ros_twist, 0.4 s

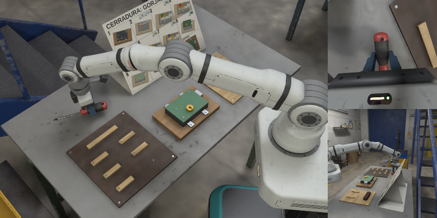R 766 -126 26, -14 -7 -99, -42 91 0, 33. Base. Camera 415 720 1124, 6 -62 -78, -100 -9 0

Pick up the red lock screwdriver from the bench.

twist: {linear: {x: 0.001, y: 0.020, z: -0.037}, angular: {x: -0.01, y: 0.00, z: -0.09}}
gripper: {position: 0.000}
cmd_vel: {linear: {x: 0.000, y: 0.000}, angular: {z: 0.000}}
